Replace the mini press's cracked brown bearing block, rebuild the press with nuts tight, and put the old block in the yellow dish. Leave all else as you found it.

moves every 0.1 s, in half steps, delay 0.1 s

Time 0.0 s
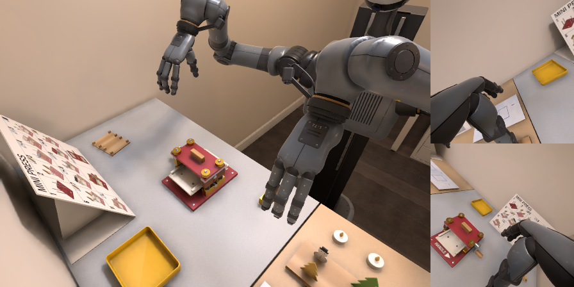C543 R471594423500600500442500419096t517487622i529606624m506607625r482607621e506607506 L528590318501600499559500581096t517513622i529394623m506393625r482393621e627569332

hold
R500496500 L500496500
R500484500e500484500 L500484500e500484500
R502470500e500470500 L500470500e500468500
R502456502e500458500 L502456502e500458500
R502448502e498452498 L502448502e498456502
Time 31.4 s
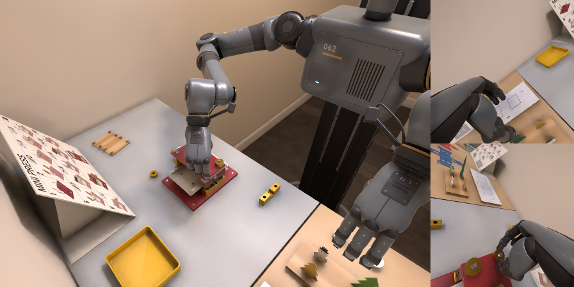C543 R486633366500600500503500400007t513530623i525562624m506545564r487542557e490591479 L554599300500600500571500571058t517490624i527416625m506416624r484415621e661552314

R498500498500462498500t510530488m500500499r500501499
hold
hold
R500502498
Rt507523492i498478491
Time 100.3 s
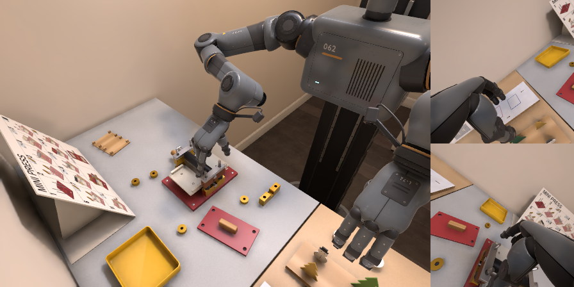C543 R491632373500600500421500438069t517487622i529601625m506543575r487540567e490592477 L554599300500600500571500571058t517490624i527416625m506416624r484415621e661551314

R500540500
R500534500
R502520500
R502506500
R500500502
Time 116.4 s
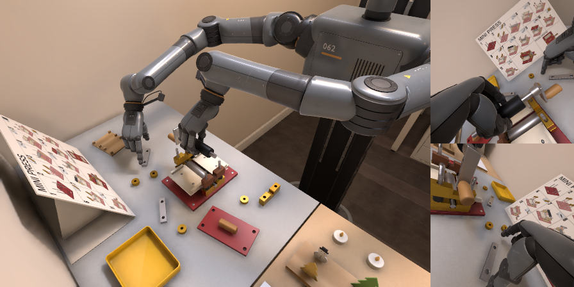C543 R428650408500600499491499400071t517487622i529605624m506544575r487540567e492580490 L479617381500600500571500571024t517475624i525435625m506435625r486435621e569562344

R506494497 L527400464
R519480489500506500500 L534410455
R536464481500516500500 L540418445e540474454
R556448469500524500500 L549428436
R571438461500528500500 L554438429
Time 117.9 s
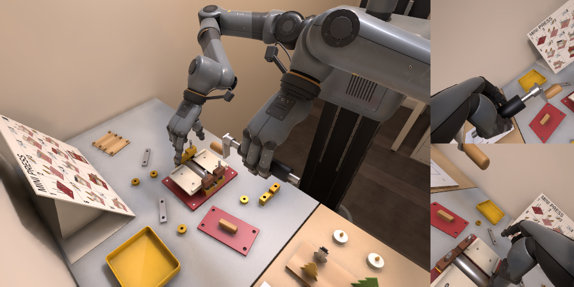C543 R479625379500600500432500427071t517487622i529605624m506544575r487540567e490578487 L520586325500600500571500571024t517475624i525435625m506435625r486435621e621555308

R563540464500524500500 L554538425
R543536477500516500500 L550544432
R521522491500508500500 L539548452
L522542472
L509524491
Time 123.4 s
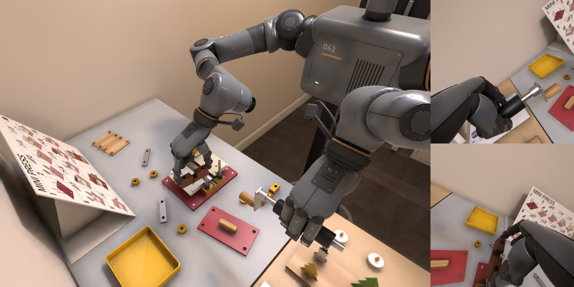C543 R476625354506599491408502461052t515502624i528595626m506545563r487542557e487592458 L533602307500600500571500571024t517475624i525435625m506435624r486435621e638560307

R443526428487530496500e510518430
R441530430487530496500e514516429 L501492504
R443534430486528498500e516512429
R443534428486528500500t506529499r500501499
R443534428486530500500
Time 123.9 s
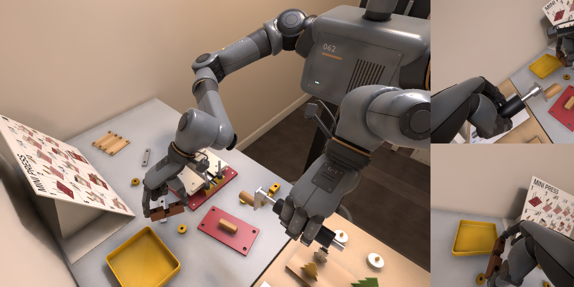C543 R459634333506597478401503487052t515502624i528595626m506545563r487542557e491595438 L533601307500600500571500571024t517475624i525435625m506435624r486435621e638560307

R445534429484530500500 L502494502
R449536433484528500500
R457530446488522502500
R470522460490518503500
R483508480
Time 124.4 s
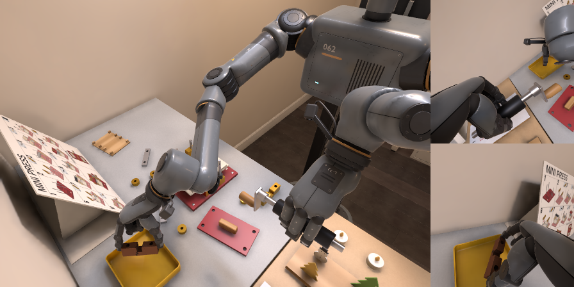C543 R447643317501594467401504510052t517502624i528595626m506545563r486543556e501596417 L533602307500600500571500571024t517475624i525435625m506435624r486435621e638560307

R495500497
hold
hold
R501516504
R503536506
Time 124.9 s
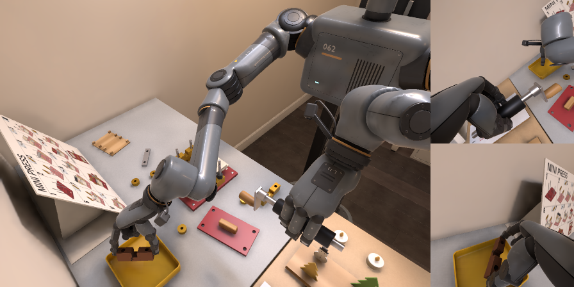C543 R446645316500594466401504511052t517502624i528595626m506545563r486543556e502596416 L533601307500600500571500571024t517475624i525435625m506435624r486435621e638560307

R503538504
R501528504
R501524504
R502522502
R502510502
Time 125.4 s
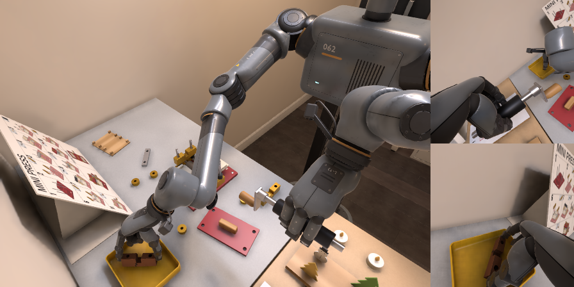C543 R446654316500594466401504511052t517501624i528595626m506545563r486543556e505599415 L533601307500600500571500571024t517475624i525435625m506435624r486435621e638560307

hold
hold
R500498502
hold
R502500500t502522500i498480501 Lt502474492m500506498r500503499
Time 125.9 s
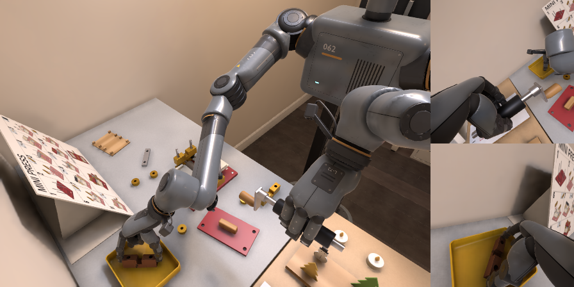C543 R446654317500594466401504511052t517501624i528595626m506545563r486543556e505600415 L533601307500600500571500571024t517475624i525435625m506435624r486435621e638560307

R502498500t500507501i499493501
R502496502t500499500i500501500
R500496502t500499500
R500492502t500499500i500501500
R500468502t500498500i500501500e487486506
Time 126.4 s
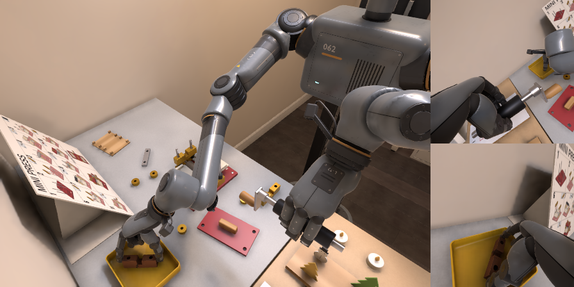C543 R446654316500594466401504511056t517499624i528598626m506545563r486543556e505600415 L533601307500600500571500571024t517475624i525435625m506435624r486435621e638560307

R505444503t500493499i500505499m500500502r500499502e478478513
R522448515502494500500t500490498i500506498m500499506r500499505
R545468528506488499500m500498507r500497506
R571484540508482499500t500495499i500503499m500499507r500498506
R590490549510478500500m500500505r500499505
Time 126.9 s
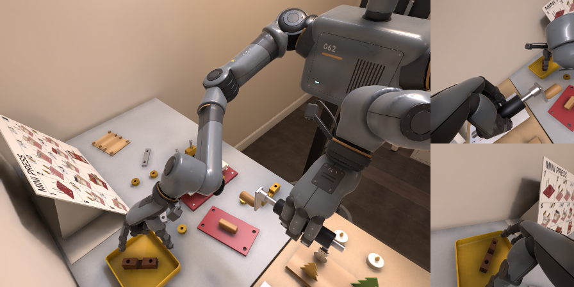C543 R455644321502595469400503503069t517489622i529604624m506543571r487540562e497599425 L533601307500600500571500571024t517475624i525435625m506435624r486435621e638560307

R597496556512476500500t500499500m500501504r500500504e476516568
R599498556512474500500e481510562
R601502556512474500500e486510555
R601504554510476502500t500499500e491510548
R599504554510476502500
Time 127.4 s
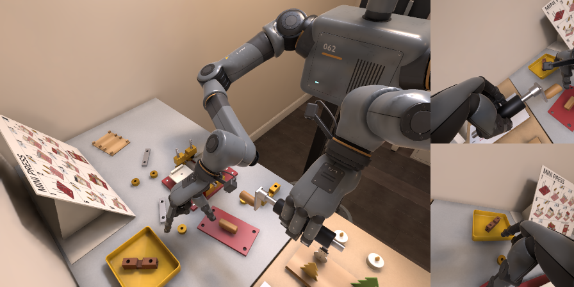C543 R481644336505598480402501480071t517487622i529605624m506544575r487540566e493603442 L533601307500600500571500571024t517475624i525435625m506435624r486435621e638560307

R601504554512474502500
R601506556512474502500
R601506556510476502500e500506524
R601506554511476504500e501506518
R601506554511474504500e504508512
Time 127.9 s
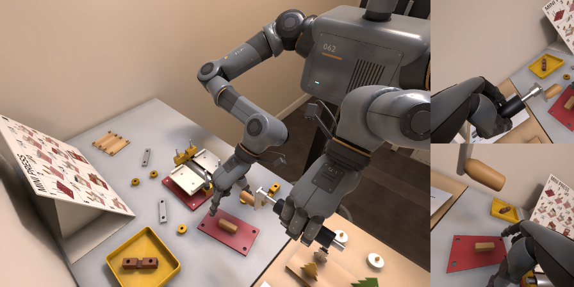C543 R508645351504599491409500459071t516487622i529605624m506544575r487540566e493605449 L533601307500600500571500571024t517475624i525435625m506435624r486435621e638560307

R603508553511474504500e505512507
R599508554509476507500e506512501
R588508549509478505500e509514495
R573506540507482503500e507512493
R542502522504490501500
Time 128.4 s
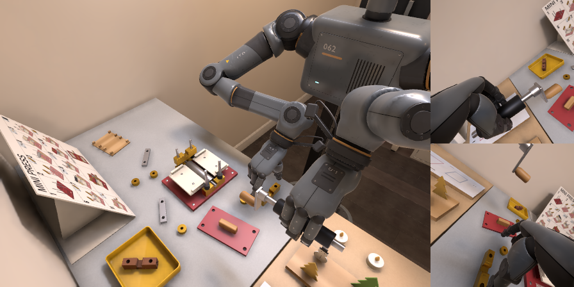C543 R532647364500600499420500440071t516487622i529605624m506544575r487540566e495608450 L533601307500600500571500571024t517475624i525435625m506435624r486435621e638561307

R515500508
Ri500501500
hold
hold
R498518502
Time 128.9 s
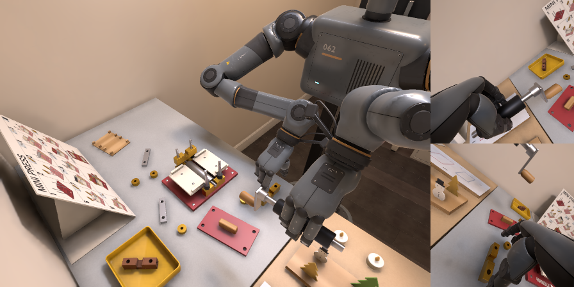C543 R534647365500600500421500439071t516487622i529605624m506544575r487540566e495609449 L533601307500600500571500571024t517475624i525435625m506435624r486435621e638560307

R496536503
R496540503
R500532502
R502518502
hold
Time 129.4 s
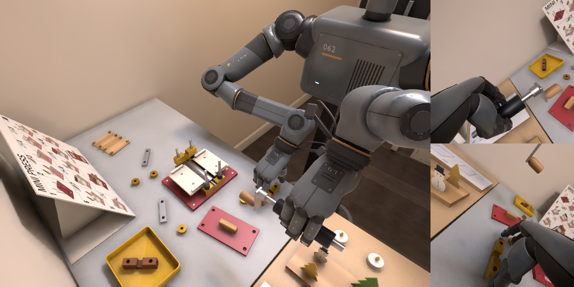C543 R533656365501600500420501439071t516487622i529605624m506544575r487540566e496611451 L533601307500600500571500571024t517475624i525435625m506435624r486435621e638560307

R500500502
hold
Rt501505502i500497501
Rt500511502i499492501
Rt500513502i499488501
Rt500512500i499490500
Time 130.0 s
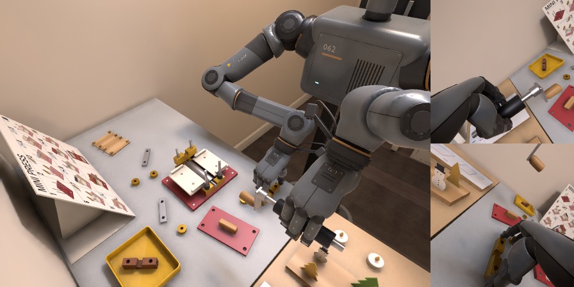C543 R533656365501600500420500439057t517497624i528597626m506544575r487540566e496611452 L533601307500600500571500571024t517475624i525435625m506435624r486435621e638560307

Rt500503500i500504499
Rt500504501i500501501m500500499r500500499
Rt500509502i499491502m500500497r500500497
Rt500513502i499485503
Rt501513501i499487502m500500497r500500497
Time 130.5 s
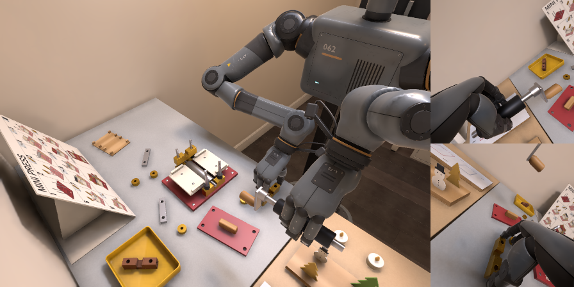C543 R533656365500600500420500439054t516500624i528596626m506544572r487540564e496611452 L533601307500600500571500571024t517475624i525435625m506435624r486435621e638560307

R500496502t501515501i499488502m500500497r500500497
R500494502t502515501m500500497r500500497
R500492502m500500497r500500497
R498484502m500500497r500500497
R484464504
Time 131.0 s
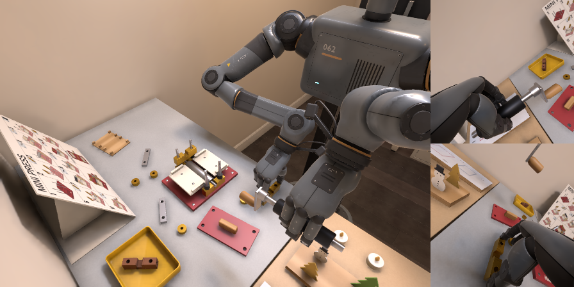C543 R533654366500600500420500439055t515499624i528595627m506544568r487540559e496611452 L533601307500600500571500571024t517475624i525435625m506435624r486435621e638561307

R466444505i499489501m500500497r500501498e480466515
R450436505e475456522
R442438505e476456528
R430438504t503516501i499490501m500501498r500501499
R420436506
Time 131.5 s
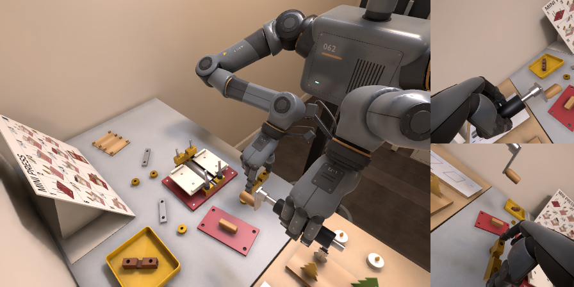C543 R519639367501600500421501439055t516498624i528594627m506545564r487541557e490600458 L533601307500600500571500571024t517475624i525435625m506435624r486435621e638560307

R417434512
R420434520
R427438523
R435446522e494448543
R438452519
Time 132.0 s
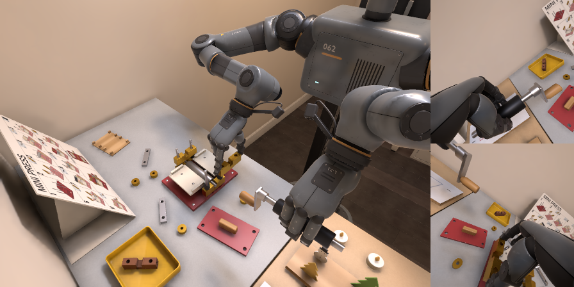C543 R498623371501600500421501439056t516497624i528594627m506545563r487542557e487586472 L533601307500600500571500571024t517475624i525435625m506435624r486435621e638560307

R445458512
R467474507
R490488503
hold
hold
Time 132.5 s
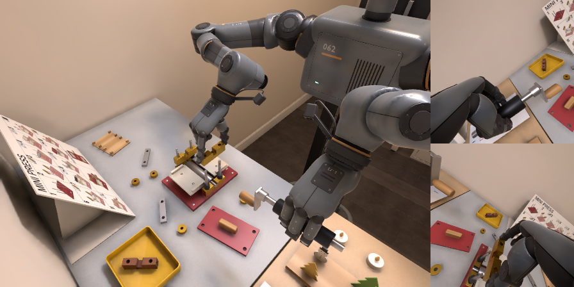C543 R491617373501600500421500439056t516497624i528594627m506545563r487542557e487582476 L533601307500600500571500571024t517475624i525435625m506435624r486435621e638560307

hold
hold
R502498502i500492501r500501500
hold
R502498502
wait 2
R502508502500500502500 Lt504474492i499517493r500503499
R500520500499500504500
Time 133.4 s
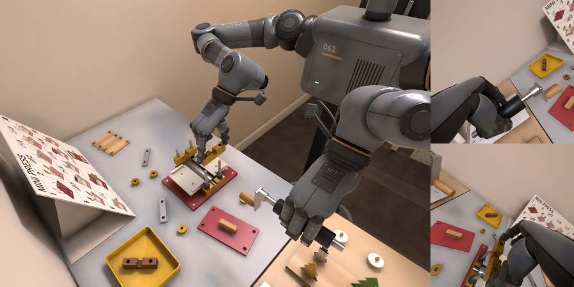C543 R491618373500600500421500439056t516497624i528594627m506545563r486543557e487582476 L533601307500600500571500571024t517475624i525436625m506435624r486435621e638560307

R500524500
R502522502
R503520504
R503520504
R500512502
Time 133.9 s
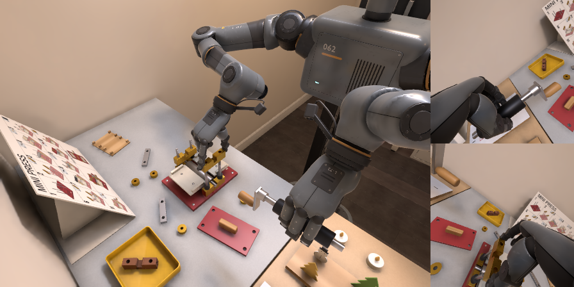C543 R491625372499600499421499439056t516497624i528594627m506545563r486543557e488585476 L533601307500600500571500571024t518475624i525435625m506435624r486435621e638560307

R498506500
R498502502
R500502502
R502504502
R504504501t502518502
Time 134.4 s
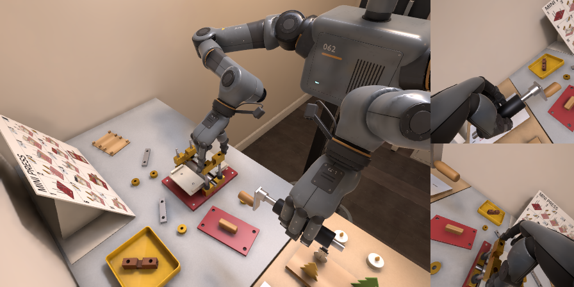C543 R490627372499600499421499439056t516497624i528594627m506545563r486543557e488586477 L533601307500600500571500571024t518475624i525435625m506435624r486435621e638560307

hold
R502498502
Lt502474492i499517494r499502499
hold
R502498502
